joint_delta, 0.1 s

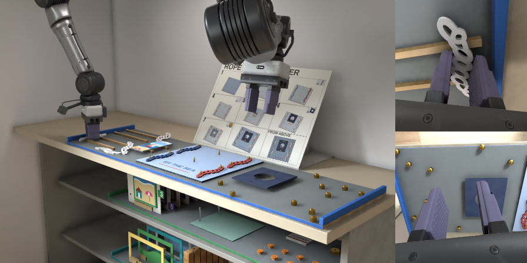R joints -39 33 -10 140 24 -107 22, 106 -283 217, -26 -5 -97, -17 99 0, 36. L joints 9 69 -88 96 23 -29 50, 122 453 28, 0 0 -100, 34 94 0, 23. Torso joints 685. Base. Camera -747 -977 415, 67 71 -22, 72 -69 0

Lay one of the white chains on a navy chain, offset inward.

L514518486533493487514477 B500500500
